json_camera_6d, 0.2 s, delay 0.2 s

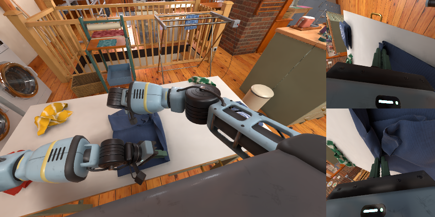R -84 2 623, 45 19 87, -80 53 29, 6. L 0 191 475, 75 26 61, -61 63 48, 3. Base. Head -15 50. Camera 1314, 0 -64 -77
{"right": {"position": [-0.084, 0.002, 0.623], "rotation": [0.406, 0.827, -0.388, -0.797, 0.529, 0.293], "gripper": 0.006}, "left": {"position": [0.000, 0.191, 0.475], "rotation": [0.254, 0.735, -0.628, -0.611, 0.626, 0.485], "gripper": 0.003}, "base": [0.000, 0.000, 0.000], "head": [-0.261, 0.873]}

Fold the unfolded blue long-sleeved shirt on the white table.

{"right": {"position": [-0.085, 0.001, 0.622], "rotation": [0.407, 0.827, -0.387, -0.797, 0.529, 0.293], "gripper": 0.008}, "left": {"position": [0.000, 0.190, 0.473], "rotation": [0.254, 0.735, -0.628, -0.611, 0.626, 0.485], "gripper": 0.000}, "base": [0.000, 0.000, 0.000], "head": [-0.261, 0.873]}
